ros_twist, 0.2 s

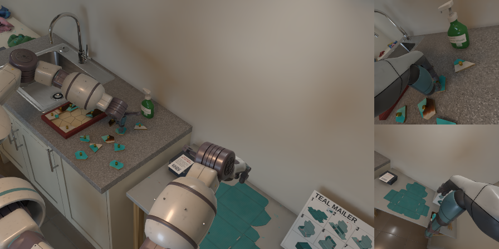R 606 -571 1354, 0 0 -100, 100 0 0, 119, tips 21 -14 152, 30 130 154, 6 130 155. L 782 209 945, 1 -1 -100, -53 -85 0, 0, tips 21 -44 153, 24 -73 155, 9 -54 90. Base. Camera -73 -968 2286, 57 49 -66, 71 -70 10

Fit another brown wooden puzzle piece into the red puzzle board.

right_twist: {linear: {x: 0.000, y: 0.000, z: 0.000}, angular: {x: 0.00, y: 0.00, z: 0.00}}
right_gripper: {position: 0.119}
right_thumb: {thumb_x: 0.000, thumb_y: 0.000, thumb_z: 0.000}
right_index: {index_x: 0.000, index_y: 0.000, index_z: 0.000}
right_middle: {middle_x: 0.000, middle_y: 0.000, middle_z: 0.000}
left_twist: {linear: {x: -0.006, y: 0.026, z: 0.120}, angular: {x: 0.00, y: 0.00, z: -0.29}}
left_gripper: {position: 0.000}
left_thumb: {thumb_x: 0.000, thumb_y: 0.006, thumb_z: -0.001}
left_index: {index_x: 0.000, index_y: 0.000, index_z: 0.000}
left_middle: {middle_x: 0.000, middle_y: -0.004, middle_z: -0.012}
cmd_vel: {linear: {x: 0.000, y: 0.000}, angular: {z: 0.00}}
